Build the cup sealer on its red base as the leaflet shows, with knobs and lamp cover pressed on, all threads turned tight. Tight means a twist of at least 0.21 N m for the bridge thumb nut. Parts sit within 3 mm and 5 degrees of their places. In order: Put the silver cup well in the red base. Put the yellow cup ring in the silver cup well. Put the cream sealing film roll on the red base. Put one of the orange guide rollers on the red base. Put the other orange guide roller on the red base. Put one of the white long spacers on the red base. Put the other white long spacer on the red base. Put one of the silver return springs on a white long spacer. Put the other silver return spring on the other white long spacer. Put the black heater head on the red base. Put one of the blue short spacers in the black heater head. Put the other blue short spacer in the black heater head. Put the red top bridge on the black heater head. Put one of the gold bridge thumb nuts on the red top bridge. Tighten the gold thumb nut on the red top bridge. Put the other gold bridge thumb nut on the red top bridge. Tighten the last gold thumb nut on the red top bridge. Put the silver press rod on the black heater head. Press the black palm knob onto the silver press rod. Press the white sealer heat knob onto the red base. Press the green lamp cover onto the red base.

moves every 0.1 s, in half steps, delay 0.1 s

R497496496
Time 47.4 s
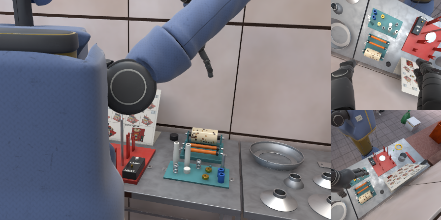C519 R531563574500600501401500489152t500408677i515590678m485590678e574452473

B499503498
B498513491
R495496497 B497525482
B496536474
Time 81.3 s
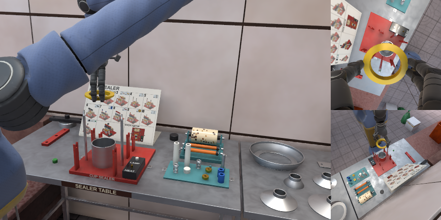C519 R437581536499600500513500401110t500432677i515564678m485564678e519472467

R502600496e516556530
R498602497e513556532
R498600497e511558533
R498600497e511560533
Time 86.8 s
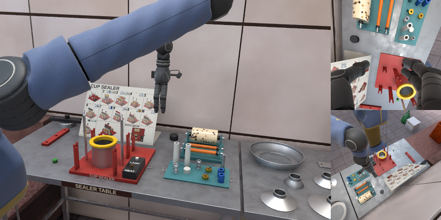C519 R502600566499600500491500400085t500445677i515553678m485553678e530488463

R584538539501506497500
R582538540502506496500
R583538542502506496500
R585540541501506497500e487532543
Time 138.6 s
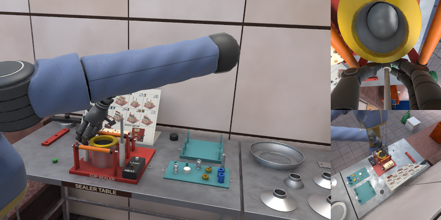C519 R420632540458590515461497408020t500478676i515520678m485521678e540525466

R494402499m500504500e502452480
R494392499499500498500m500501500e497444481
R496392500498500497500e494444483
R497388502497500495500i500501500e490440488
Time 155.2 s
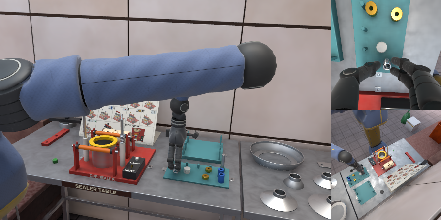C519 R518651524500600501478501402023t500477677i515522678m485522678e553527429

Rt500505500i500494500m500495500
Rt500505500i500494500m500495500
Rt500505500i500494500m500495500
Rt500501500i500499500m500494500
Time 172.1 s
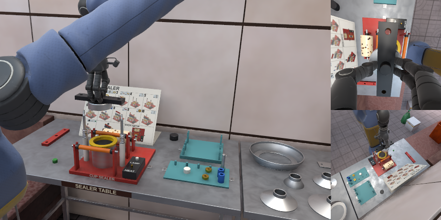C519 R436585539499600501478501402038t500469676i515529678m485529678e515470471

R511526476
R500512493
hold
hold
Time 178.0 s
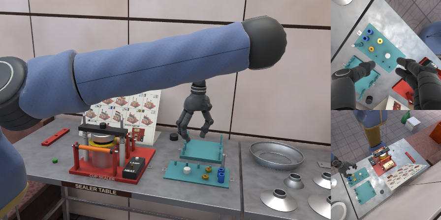C519 R537617522499600500408499461054t500461676i515538678m485538678e552512417

R581536489501536497500e507526489
R578544489501536497500e506526494
R574550489501536497500e505526497
R565562490501532497500e505528504
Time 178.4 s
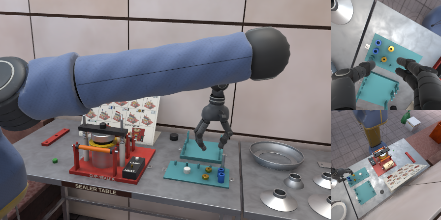C519 R556627520499600500401499488054t500461676i515538678m485538678e553518414

R551572491501526497500e504524510
R529560494501516497500e504530507
R511538498501506497500e505534504
R501516497
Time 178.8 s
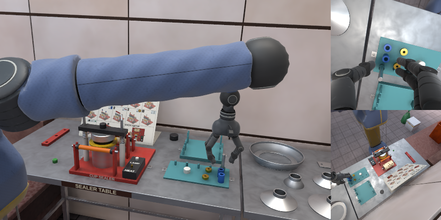C519 R566641519499600500400499504054t500461676i515538678m485538678e554524415

R497502499
R496496500502500499500
R497496499
Rt500504500i500495500m500496500
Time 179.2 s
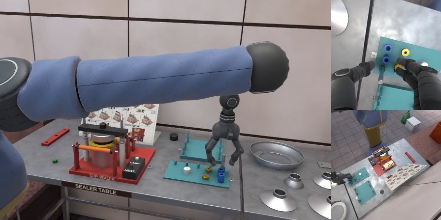C519 R566642519500600500400500505054t500461676i515538678m485538678e555526415

R498500497502500499500t500512500i500488500m500488500
R497504492t500508499i500493499m500494499e503520493
R497506492t500502500i500497500m500498500e504522491
R497508495t500501500i500498500m500499500e502514499
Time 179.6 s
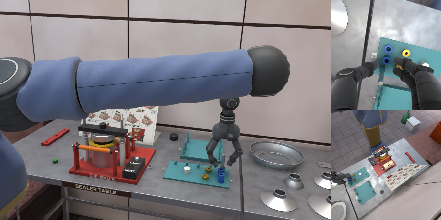C519 R566643518500600501400500505037t500470676i515529678m485530678e555528414

R497510499t500513496i500489497m500489498
R497516499t500502500i500497500m500497500
R497522499t500503499i500496499m500497499e501516506
R497526499t500512497i500490498m500491498e502522503
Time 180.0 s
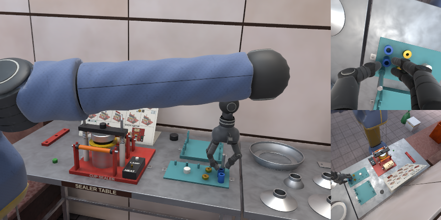C519 R566648518500600501400500505028t500474675i515524677m485525677e555531414

R499522498t500503500i500497500m500497500e502522503
R499514498t500510497i500492498m500491498e501512502
R496506498t500490503i500508502m500506502e500502507
Rt500490503m500507502
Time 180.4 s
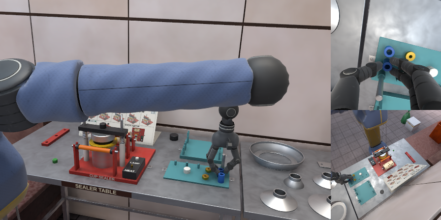C519 R566652518500600501400500505015t500481674i515518676m485520676e556534414

Rt500488504i500510502m500509503
R499498498t500496502i500504501m500503501
Rt500501500i500501500
Ri500499500
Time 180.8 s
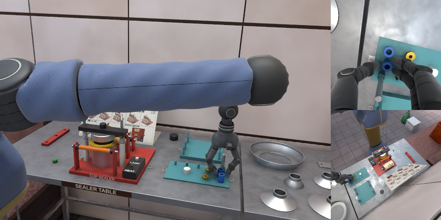C519 R566653518500600501400500505034t500470677i515527678m485527679e556533414

Rt500507499i500495500m500494499
hold
Rt500505500i500495500m500494500
Rt500505500i500495500m500495500
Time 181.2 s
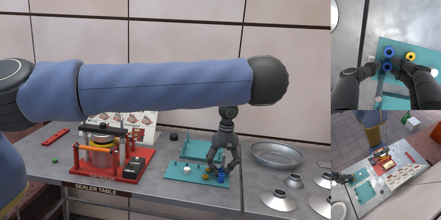C519 R566652518500600501400500505024t500477676i515523678m485523678e556533414

Rt500505500i500495500m500496500
Rt500505500i500495500m500495500
Rt500505500i500495500m500495500
Rt500501500i500499500m500499500
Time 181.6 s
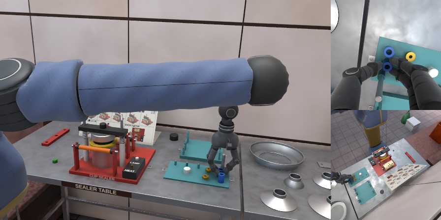C519 R566652518500600501400500505015t500481677i515519678m485519678e556533414

Rt500505497i500496498m500497498
Rt500509496i500493497m500494497
Rt500512495i500491496m500491496
hold
R496486500
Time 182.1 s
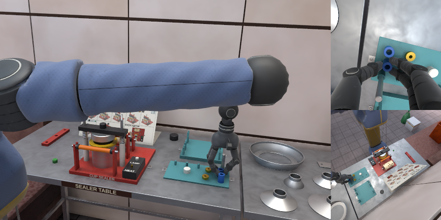C519 R566653518500600501400500505013t500482676i515517678m485518678e556533414

R493472500
R477452500500502500500
R453430504500504500500
R429422507
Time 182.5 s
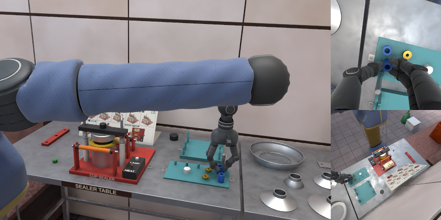C519 R564647519500600501400500505012t500482676i515517678m485518677e556533413

R415428508500504500500e497478507
R411436509498506501500
R409438510498504501500
R405442510498504501500
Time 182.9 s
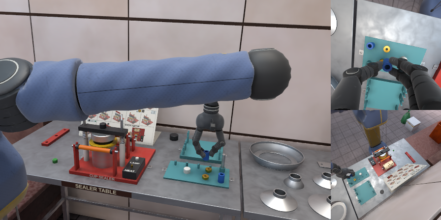C519 R547632520501600502400501509012t500482676i515517678m485518677e555529413

R402446510498506501500e494466528
R401446508e492458529
R402444510499504503500e488452534
R402448510499506503500e487456536
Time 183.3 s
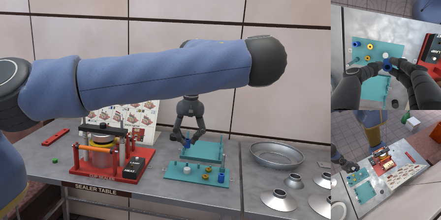C519 R526620522501600502401501512012t500482676i515517678m485518677e554521419

R403448511498506501500e487458539
R402448510498504501500e482446539
R402446510499504503500e475434539
R402446510499506503500e473436540
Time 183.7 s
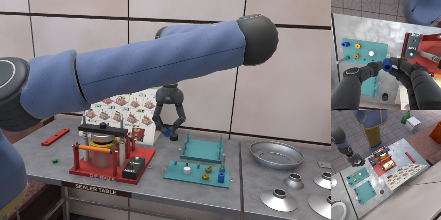C519 R505609525501600501401501516012t500482676i515517678m485518677e550510427

R402446510e467428542
R402448510498504501500e464428544
R402448510498506501500e464444548
R400450511e468456546
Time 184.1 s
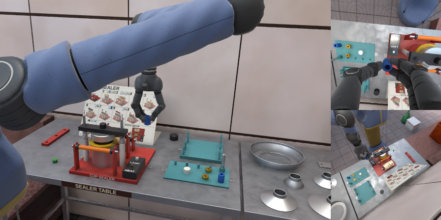C519 R484598527501600501402501519012t500482676i515517678m485518677e542493438

R399454509501504502500e466458547
R413466508e471466540
R438482506
R466496502
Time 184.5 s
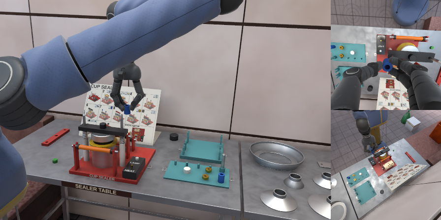C519 R464589529502600502403501522012t500482676i515517678m485518677e533482448

hold
R496498498
hold
hold
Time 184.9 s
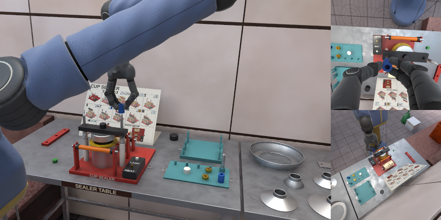C519 R460589529501600501403500522012t500482676i515517678m485518677e532481451

hold
R499500503499500503500
R500502504498500504500
R501510502
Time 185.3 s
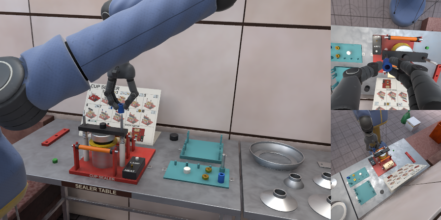C519 R460589530500600501402499522012t500482676i515517678m485518677e532482451

R497518499
R496524498
R497526499
R499524498e507514503
